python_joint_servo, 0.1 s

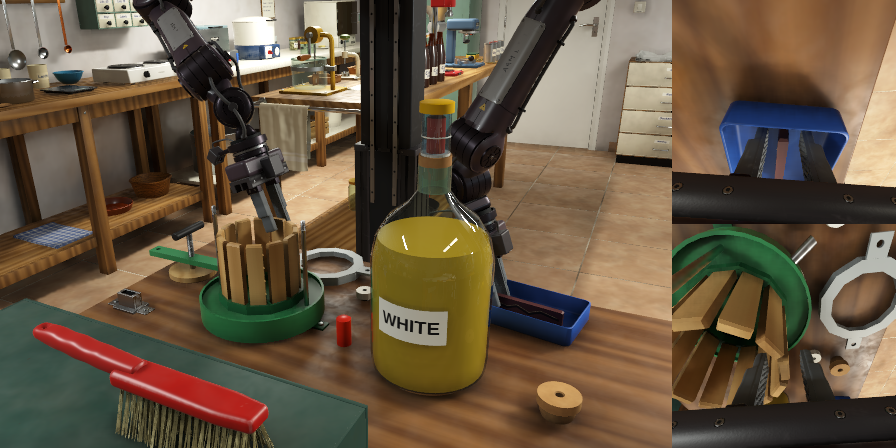R joints 46 26 -85 80 -50 -20 38, 412 0 149, 0 35 -94, -100 1 0, 32. L joints 47 46 -119 79 -34 -37 24, 291 369 26, 5 34 -94, -99 17 1, 32. Torso joints 945. Base. Camera 1215 558 511, -82 -45 -36, -47 88 -3
right.servo_j([0.805, 0.445, -1.477, 1.391, -0.876, -0.343, 0.659])
right.gripper.move(0.032)
left.servo_j([0.812, 0.795, -2.073, 1.371, -0.587, -0.648, 0.426])
left.gripper.move(0.032)
torso.move(0.945)
base.move(0.000, 0.000, 0.000)

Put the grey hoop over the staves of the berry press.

right.servo_j([0.838, 0.525, -1.474, 1.514, -0.916, -0.368, 0.647])
left.servo_j([0.859, 0.847, -2.066, 1.505, -0.645, -0.705, 0.489])
torso.move(0.947)
